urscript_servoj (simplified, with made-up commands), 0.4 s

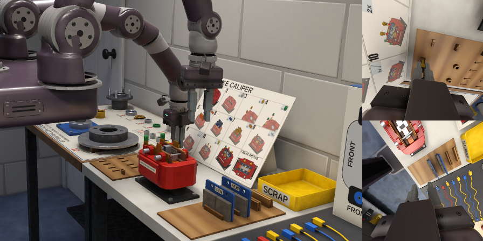R joints 0 19 23 112 0 26 -70, 393 -189 256, -1 0 -100, 94 -34 -1, 28. L joints 1 84 4 51 -1 41 -90, 584 198 48, 0 1 -100, -100 0 0, 9. Torso joints 850. Base. Camera -314 -1185 557, 53 81 -25, 84 -54 4
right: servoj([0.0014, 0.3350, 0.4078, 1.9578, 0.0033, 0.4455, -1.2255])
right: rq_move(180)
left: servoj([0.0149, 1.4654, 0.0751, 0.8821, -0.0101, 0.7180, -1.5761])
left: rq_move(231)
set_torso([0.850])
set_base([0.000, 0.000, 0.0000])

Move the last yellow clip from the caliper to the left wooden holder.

left: servoj([0.0146, 1.4992, 0.0697, 0.8533, -0.0102, 0.7181, -1.5757])
left: rq_move(255)
set_base([0.000, 0.000, -0.0001])
